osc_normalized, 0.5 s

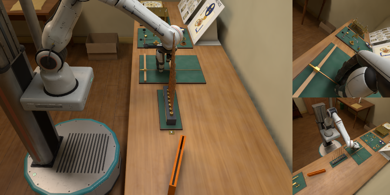R 574 174 31, 0 0 -100, -5 100 0, 8, tips 21 52 176, 33 81 178, 9 81 178, -14 57 94, -30 55 84. Base. Camera 497 -870 743, 0 74 -67, 100 1 1

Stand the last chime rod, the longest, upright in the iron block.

[0.005, -0.001, -0.017, 0.000, 0.000, 0.000, 1.00, 0.004, 0.044, -0.010, -0.001, -0.034, -0.006, -0.003, -0.030, -0.006, 0.000, -0.001, -0.008, -0.001, 0.003, -0.010, 0.000, 0.000, 0.000]
